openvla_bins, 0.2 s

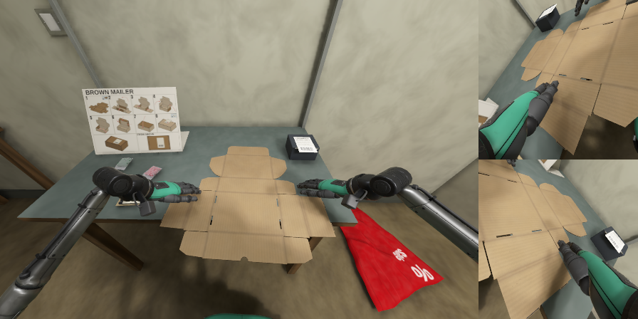R 278 161 536, 3 82 57, -48 -49 72, 29, tips 56 104 75, 27 144 97, 5 151 105, -18 145 98, -39 121 87. L -212 170 522, -7 82 57, -62 41 -67, 29, tips 55 -104 75, 26 -144 97, 5 -152 104, -17 -145 97, -39 -122 87. Base. Camera 1297, -1 -75 -66

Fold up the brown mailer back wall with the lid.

135 123 144 143 105 123 79 128 128 128 128 128 128 128 128 128 128 128 128 128 128 128 135 139 120 138 152 138 78 128 128 128 128 128 128 128 128 128 128 128 128 128 128 128 128 128 128
